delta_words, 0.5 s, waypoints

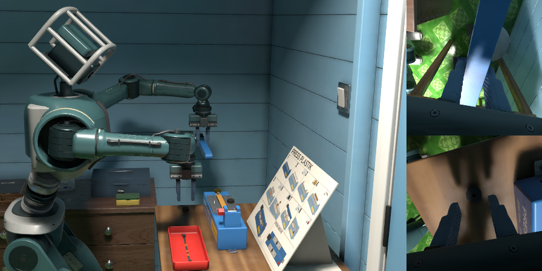R -52 624 1858, 0 100 0, 99 0 10, 38. L 5 505 2188, 0 100 -1, 99 0 12, 25. Base. Camera 1477, 0 21 98, 100 -2 0

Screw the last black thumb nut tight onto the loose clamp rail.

R down 36 ccw 1 L up 1 close 25 B500500500
